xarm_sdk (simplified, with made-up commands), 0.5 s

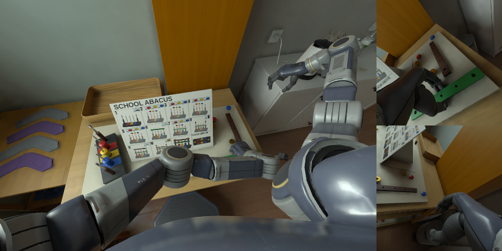R 524 -550 215, 0 0 -100, 62 79 0, 46, tips 15 16 124, 24 77 125, 6 78 125, -10 40 66, -21 39 59. L 291 -312 27, -1 0 -100, -100 1 1, 25, tips 15 -24 125, 24 -64 125, 6 -64 125, -10 -40 66, -22 -39 60. Base. Head -11 57. Camera 101 -17 689, 53 -10 -84, -20 -98 0
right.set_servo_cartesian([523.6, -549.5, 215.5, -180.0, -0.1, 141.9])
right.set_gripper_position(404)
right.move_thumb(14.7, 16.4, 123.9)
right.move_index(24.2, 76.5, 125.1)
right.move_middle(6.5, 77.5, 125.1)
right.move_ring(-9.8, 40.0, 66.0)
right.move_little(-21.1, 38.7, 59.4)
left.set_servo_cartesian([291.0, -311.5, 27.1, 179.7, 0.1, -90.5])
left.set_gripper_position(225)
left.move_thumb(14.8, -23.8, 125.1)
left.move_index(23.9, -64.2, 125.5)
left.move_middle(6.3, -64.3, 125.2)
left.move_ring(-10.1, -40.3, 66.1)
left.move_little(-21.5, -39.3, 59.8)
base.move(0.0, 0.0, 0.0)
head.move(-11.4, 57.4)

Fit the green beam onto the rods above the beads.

right.set_servo_cartesian([524.0, -549.7, 215.4, -180.0, -0.1, 141.9])
right.set_gripper_position(401)
right.move_thumb(14.6, 16.4, 123.9)
right.move_index(24.1, 76.4, 125.1)
right.move_middle(6.5, 77.6, 125.1)
right.move_ring(-9.9, 40.0, 66.2)
right.move_little(-20.8, 38.7, 59.4)
left.set_servo_cartesian([292.7, -309.0, 51.9, 180.1, 0.1, -90.9])
left.set_gripper_position(55)
left.move_thumb(16.6, -47.0, 119.2)
left.move_index(22.0, -53.5, 122.9)
left.move_middle(5.4, -54.8, 121.8)
left.move_ring(-10.1, -40.3, 63.1)
left.move_little(-20.5, -39.3, 56.8)
base.move(0.0, 0.1, 0.0)
head.move(-11.6, 57.4)
